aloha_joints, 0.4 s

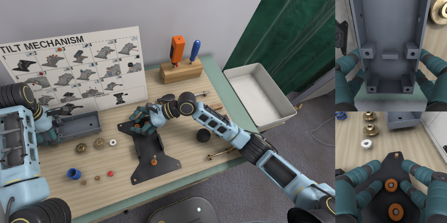R joints 52 7 -48 78 73 -62 56, 544 138 43, 14 82 -56, 98 -17 -2, 29, tips 19 -22 131, 19 23 130, -19 22 131, -19 -22 131. L joints 83 41 -62 46 69 -103 1, 595 423 61, 0 1 -100, -100 0 0, 71, tips 19 42 131, 19 -45 131, -19 -45 131, -19 42 131. Torso joints 530. Base. Camera 253 182 692, 42 -25 -87, -33 -94 11
[1.456, 0.721, -1.088, 0.799, 1.209, -1.789, 0.016, 0.64, 0.019, 0.042, 0.131, 0.019, -0.045, 0.131, -0.019, -0.045, 0.131, -0.019, 0.042, 0.131, 0.916, 0.122, -0.842, 1.359, 1.281, -1.080, 0.970, 0.26, 0.019, -0.022, 0.131, 0.019, 0.023, 0.130, -0.019, 0.022, 0.131, -0.019, -0.022, 0.131, 0.530, 0.000, 0.000, 0.000]

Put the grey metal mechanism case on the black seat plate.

[1.483, 0.731, -1.075, 0.846, 1.221, -1.838, 0.002, 0.51, 0.019, 0.017, 0.127, 0.019, -0.007, 0.124, -0.019, -0.007, 0.124, -0.019, 0.005, 0.123, 0.935, 0.133, -0.831, 1.394, 1.285, -1.106, 1.000, 0.28, 0.019, -0.026, 0.131, 0.019, 0.026, 0.130, -0.019, 0.026, 0.131, -0.019, -0.026, 0.131, 0.531, 0.000, 0.000, 0.000]
